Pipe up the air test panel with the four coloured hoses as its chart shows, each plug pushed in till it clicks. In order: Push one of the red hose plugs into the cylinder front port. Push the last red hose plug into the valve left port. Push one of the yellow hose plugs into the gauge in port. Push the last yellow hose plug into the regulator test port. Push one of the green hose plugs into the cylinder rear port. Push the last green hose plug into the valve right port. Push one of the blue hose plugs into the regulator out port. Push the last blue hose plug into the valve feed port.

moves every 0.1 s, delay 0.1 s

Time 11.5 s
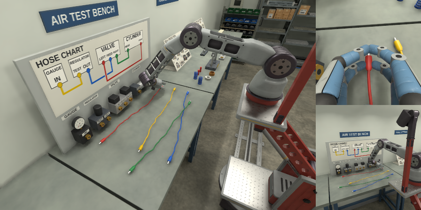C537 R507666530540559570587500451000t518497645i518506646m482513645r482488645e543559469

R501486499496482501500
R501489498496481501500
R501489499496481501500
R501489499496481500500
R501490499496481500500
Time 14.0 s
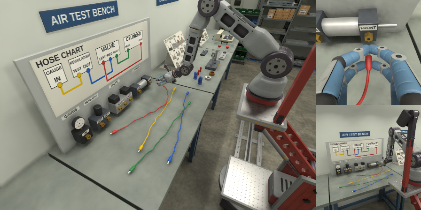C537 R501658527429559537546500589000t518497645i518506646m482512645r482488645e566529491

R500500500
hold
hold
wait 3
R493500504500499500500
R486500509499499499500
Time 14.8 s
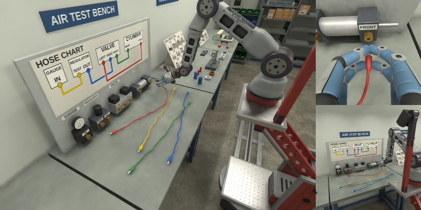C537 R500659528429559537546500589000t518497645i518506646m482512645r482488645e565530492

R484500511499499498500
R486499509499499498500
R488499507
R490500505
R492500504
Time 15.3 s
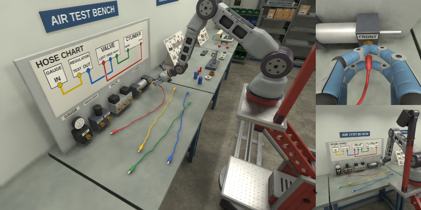C537 R493659532429561535545501589000t518497645i518506646m482512645r482488645e565532492

R493500504
R495499503
hold
Rm500466479
hold
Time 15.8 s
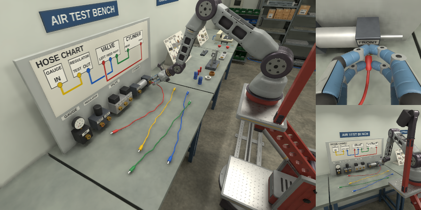C537 R491659533429562535545501589000t518497645i518506646m482512645r482488645e564532492

R498500501
R495500503
R492500505
R490499506
R488498507
Rr500535479
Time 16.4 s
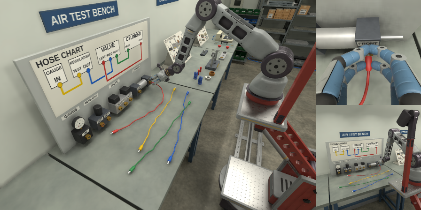C537 R490659534430562535545501589000t518497645i518506646m482512644r482488644e564533493

hold
R495500503
R498500501
R502500500
R504500499
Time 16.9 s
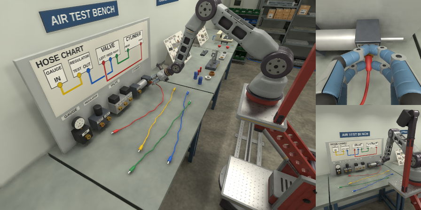C537 R489659534430562535545501589000t518497645i518506646m482512644r482488644e564533492

R504500498r500535478
hold
R503501499
hold
Rt500525484i500464474r500535478
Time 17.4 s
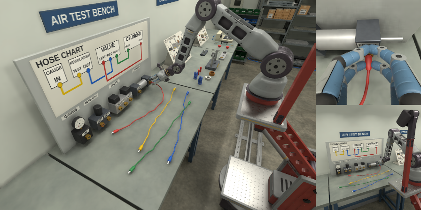C537 R489659534429561535545501589000t518497645i518506646m482512645r482488645e564533493

R502501499t500515490i500474484m500475487r500526486
R501501500t500496498i500497496m500494497r500506497
Rt500482501i500515501m500509502r500491501
Rt500482502i500517502m500511502r500489502
Rt500486502m500512502r500489502
Ri500508501m500506501r500494501
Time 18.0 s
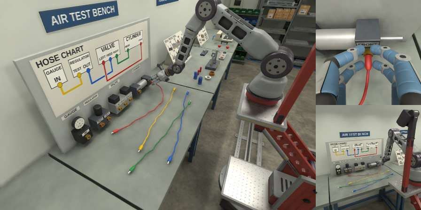C537 R490659534429561535545501589016t518482646i518515646m482518646r482482646e564533493

R501498499m500502500r500499500
R504492497m500499500
R507484493500499500500
R507478481500497499500
R503477468500494498500
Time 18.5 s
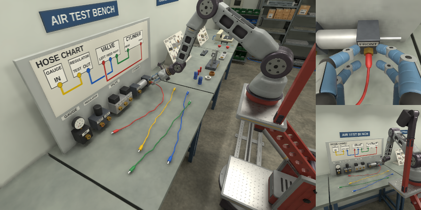C537 R491656533429561535544501590030t518477647i518523647m482523647r482477647e566530492

R495484457499490497500
R488492451499488496500
R484497448499488496500
R483497447499488496500
R483498448499487496500
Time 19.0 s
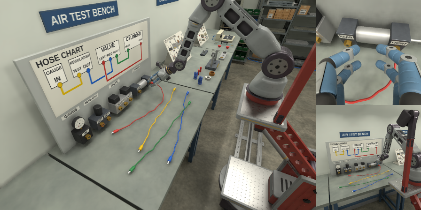C537 R488649510428565522529499596030t518477647i518523647m482523647r482477647e566520480

R482497448499487496500
R482499448499487497500
R481499448498487498500
R479501449498487499500
R478502450499487500500
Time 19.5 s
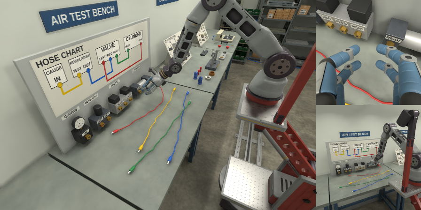C537 R479648482429570505506500600030t518477647i518523647m482523647r482477647e562518467

R477503450499487501500
R477503451499487502500
R475504451499487503500
R474505452499487503500
R473506452498487504500
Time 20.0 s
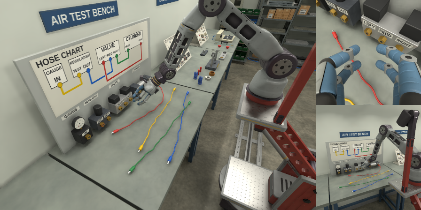C537 R467649455428569487483501599030t518477647i518523647m482523647r482477647e556523456

R473507453498487505500
R472508453498487505500
R472507454498488505500
R473509458499489505500
R475512465499490505500
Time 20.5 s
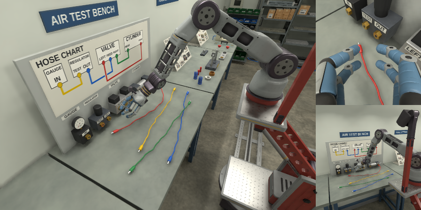C537 R452653429428562469461501592030t518477647i518523647m482523647r482477647e548534446

R480515479499493503500
R487515494
R494510501
hold
hold
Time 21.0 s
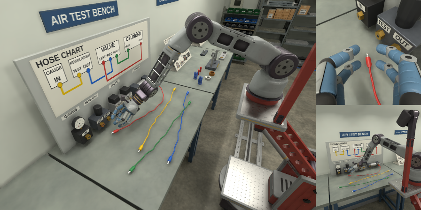C537 R444659419429559461452500588030t518477647i518523647m482523647r482477647e543545443

R500500500
R499501500500499500500t500502500i500498500m500498500r500502500
R497504499500497500500t500505500i500495500m500495500r500505500
R495508498500495500500t500505500i500495500m500495500r500505500
R493512496500493500500t500503499i500495499m500495499r500505499
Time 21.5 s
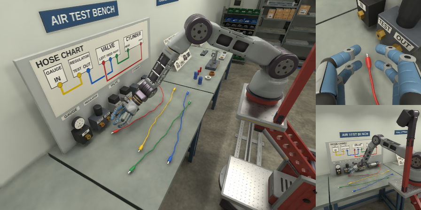C537 R443660419430559459450500586024t518480647i518520647m482520647r482479647e543547444

R492516496500492500500t500511496i500483494m500483494r500517494
R493518497500492500500t500502499i500496499m500496499r500504499
R495518498499494500500t500508498i500489496m500489496r500511496
R497517498t500495502i500508503m500508503r500492503
R499514499t500497502i500504503m500504503r500496503
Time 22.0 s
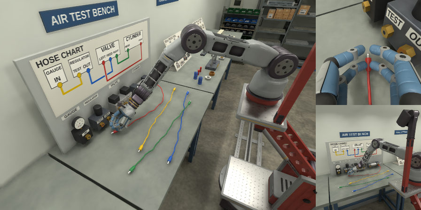C537 R440669417436559451439501580004t518488644i518509643m482508644r482491643e540557446

R501510499t500499502i500502503m500506503r500494503
Rt500503501
Rt500504500i500495500
Rt500505500i500495500
Rt500505500i500495500
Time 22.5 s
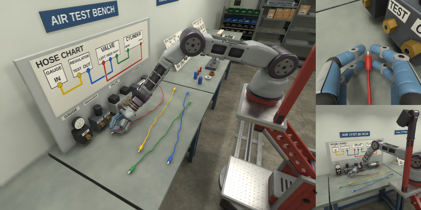C537 R440672417436559451439501580006t518488646i518510647m482515647r482484647e539561446

Rt500505500i500495500
Rt500505500i500496500
Rt500503499i500495498m500495498r500506498
Rt500511494i500483490m500482492r500519492
Rt500520487i500470480m500469483r500532483
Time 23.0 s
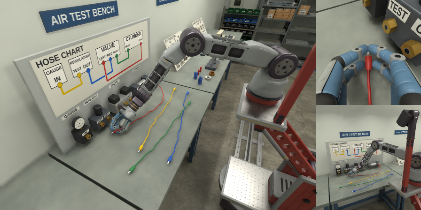C537 R440672417436559451439501580000t518493647i518506647m482514646r482486646e539561446

R500501500t500525483i500464473m500462476r500538476
R500499500r500537476
R501491500
R502480500500501500500
R505468501501504500500
R508464503501508498500
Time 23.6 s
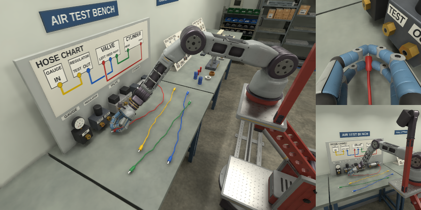C537 R440668417436559451440501580000t518495645i518505645m482513645r482488646e540557446

R511471506501513497500
R512482509502517496500
R513489510502518496500
R514489510502519496500
R513491511502519496500
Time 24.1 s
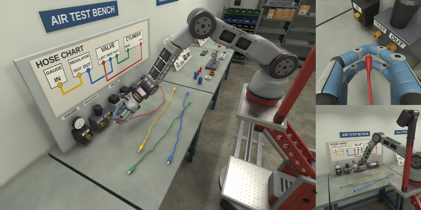C537 R446655421429563469460501592000t518495645i518505645m482513645r482488646e546539441

R513492511502519497500
R512494512501519499500
R512495513501519500500
R511497514501519500500
R511498516501520501500
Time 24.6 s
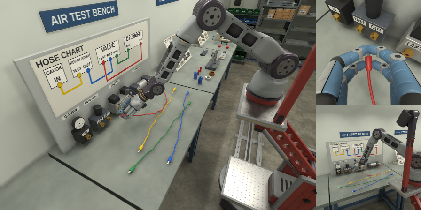C537 R452652428425566495493501600000t518495645i518505645m482513645r482488646e550531435

R511500517501520503500
R510501517502520504500
R510502518502519504500
R508504518501519504500
R503509518501517504500
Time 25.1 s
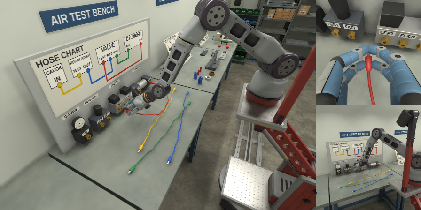C537 R458651438425562522528500596000t518495645i518505645m482513645r482488646e551530430

R497514517501514503500
R493516513501508502500
R491515509
R494509504
hold
